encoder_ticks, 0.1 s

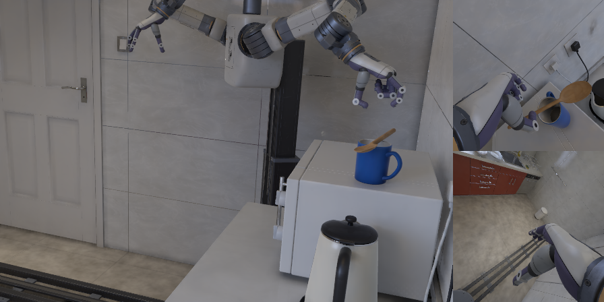R joints 110 22 -83 118 -104 97 -86, 451 0 514, 0 0 -100, 100 0 0, 96, tips 15 -12 123, 21 106 124, 4 106 125, -13 107 122, -28 104 102. L joints 56 136 -86 82 68 -73 95, -61 850 449, -14 12 -98, 73 -66 -19, 33, tips 16 -14 109, 15 -80 110, 6 -44 74, -10 -40 65, -21 -40 57. Torso joints 888. Base. Camera 538 1905 636, -21 -94 -26, -98 20 5
3302,2298,1100,3390,869,3156,1072,96,15,-12,123,21,106,124,4,106,125,-13,107,122,-28,104,102,2682,3596,1068,2978,2821,1222,3134,33,16,-14,109,15,-80,110,6,-44,74,-10,-40,65,-21,-40,57,888,0,0,2048

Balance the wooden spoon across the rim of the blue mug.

3302,2296,1100,3389,869,3157,1072,96,15,-12,123,21,106,124,4,106,125,-13,107,122,-28,104,102,2674,3621,1085,3019,2826,1204,3143,34,16,-13,109,15,-80,110,6,-44,74,-10,-40,65,-21,-40,59,888,0,0,2048
